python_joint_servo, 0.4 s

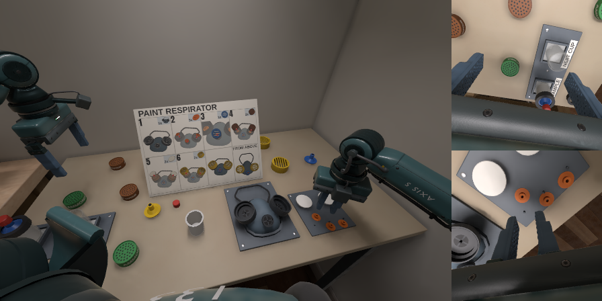R joints 68 28 -70 93 -109 101 -121, 480 -115 924, -1 -1 -100, 0 -100 1, 24. L joints 123 106 -99 110 89 -114 -53, 270 535 1059, 1 0 -100, -84 -54 -1, 110. Torso joints 410. Base. Head 23 38. Camera 109 34 1350, 72 31 -62, 39 -92 0
right.servo_j([1.194, 0.491, -1.222, 1.617, -1.896, 1.760, -2.105])
right.gripper.move(0.024)
left.servo_j([2.139, 1.857, -1.727, 1.913, 1.550, -1.984, -0.932])
left.gripper.move(0.110)
torso.move(0.410)
base.move(0.000, 0.000, 0.000)
head.move(0.401, 0.672)

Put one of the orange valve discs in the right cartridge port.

right.servo_j([1.200, 0.460, -1.226, 1.573, -1.905, 1.746, -2.119])
